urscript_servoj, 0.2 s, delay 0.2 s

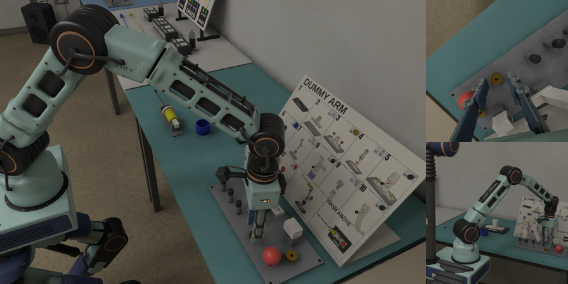R joints 35 37 1 86 -1 56 -13, 493 -309 52, 0 0 -100, 34 94 0, 40. Torso joints 216. Base. Camera 203 -707 716, 32 70 -64, 91 -41 0
servoj([0.6069, 0.6504, 0.0252, 1.5052, -0.0149, 0.9836, -0.2320])
rq_move(181)
set_torso([0.216])
set_base([0.000, 0.000, 0.0000])

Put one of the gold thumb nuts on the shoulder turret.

servoj([0.6078, 0.6797, 0.0237, 1.5175, -0.0147, 0.9412, -0.2341])
set_base([0.000, 0.000, 0.0001])
